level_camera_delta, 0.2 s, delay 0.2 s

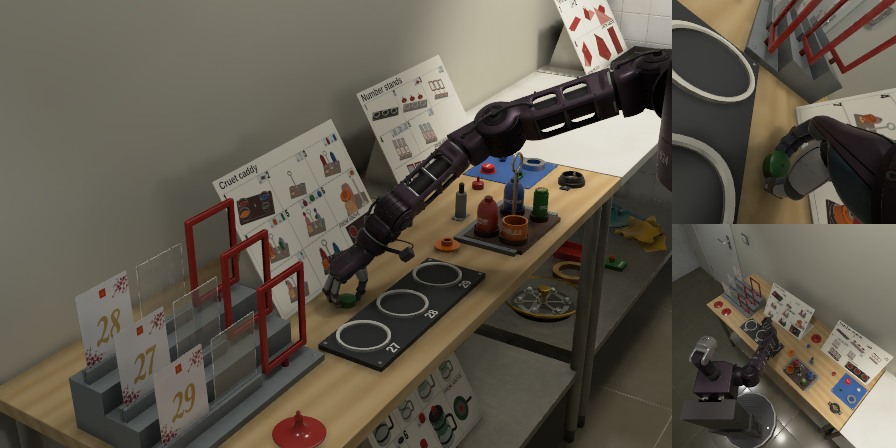R 1 911 1576, -7 98 16, -91 0 -41, 32, tips 13 15 105, 20 59 105, 5 60 106, -8 34 55, -18 32 50. Base. Camera 926, -1 43 90, 100 2 0

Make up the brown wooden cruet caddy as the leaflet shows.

R500491500500500500483t501517496i499493498m500492498r500500496l501500496 B500500500
